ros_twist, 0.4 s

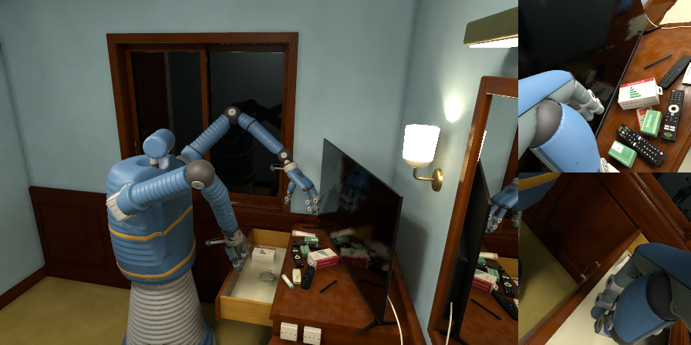R 459 -7 183, 20 -1 -98, -23 97 -6, 0, tips 26 66 198, 42 83 200, 11 83 200, -19 65 100. L 739 359 403, 0 0 -100, -88 47 0, 154, tips 26 17 196, 37 -167 198, 7 -168 200, -22 -169 194. Camera 878 -1448 1195, -20 93 -31, 98 21 1

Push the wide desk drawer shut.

right_twist: {linear: {x: -0.152, y: 0.018, z: -0.013}, angular: {x: -0.03, y: -0.32, z: 0.11}}
right_gripper: {position: 0.000}
right_thumb: {thumb_x: 0.000, thumb_y: 0.000, thumb_z: 0.000}
right_index: {index_x: 0.000, index_y: 0.000, index_z: 0.000}
right_middle: {middle_x: 0.000, middle_y: 0.000, middle_z: 0.000}
right_ring: {ring_x: 0.000, ring_y: 0.000, ring_z: 0.002}
left_twist: {linear: {x: 0.000, y: 0.000, z: 0.000}, angular: {x: 0.00, y: 0.00, z: 0.00}}
left_gripper: {position: 0.154}
left_thumb: {thumb_x: 0.000, thumb_y: 0.000, thumb_z: 0.000}
left_index: {index_x: 0.000, index_y: 0.000, index_z: 0.000}
left_middle: {middle_x: 0.000, middle_y: 0.000, middle_z: 0.000}
left_ring: {ring_x: 0.000, ring_y: 0.000, ring_z: 0.000}
